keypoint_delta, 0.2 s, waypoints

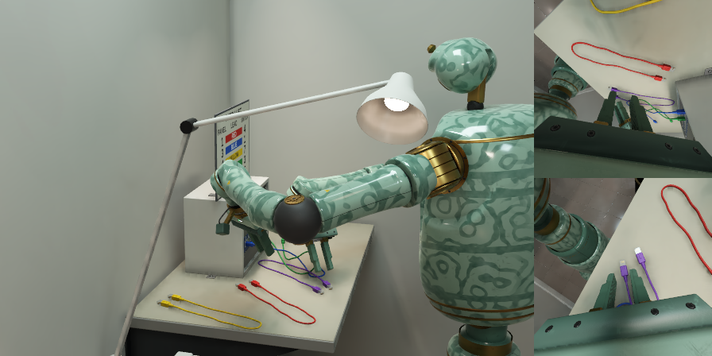R 152 665 1692, 24 83 -50, -91 2 -41, 25. L -3 568 1564, 38 89 28, -60 1 80, 25. Base. Camera 1534, 0 24 97, 100 0 0

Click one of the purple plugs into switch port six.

R505512489496507507496506507 L500500500 B500500500
